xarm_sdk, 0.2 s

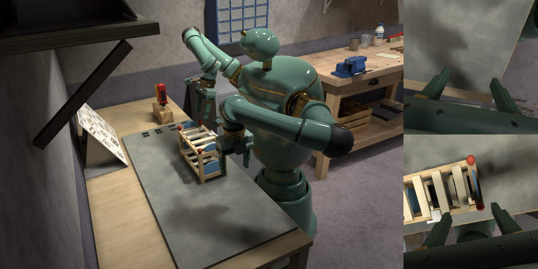R 396 -92 220, 27 1 -96, 0 -100 -1, 72. L 461 308 199, 0 0 -100, -100 1 0, 74. Base. Camera 852 991 763, -33 -81 -48, -91 41 -7
right.set_servo_cartesian([395.5, -92.2, 220.5, -179.4, -15.5, -0.3])
right.set_gripper_position(557)
left.set_servo_cartesian([461.4, 308.2, 198.6, 179.8, 0.1, -90.7])
left.set_gripper_position(571)
base.move(0.0, 0.0, 0.0)

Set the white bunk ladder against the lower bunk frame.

right.set_servo_cartesian([413.1, -152.5, 219.1, -179.9, -11.4, -0.6])
left.set_servo_cartesian([461.3, 308.6, 198.6, 179.8, 0.1, -90.6])
base.move(-0.1, 0.0, 0.0)
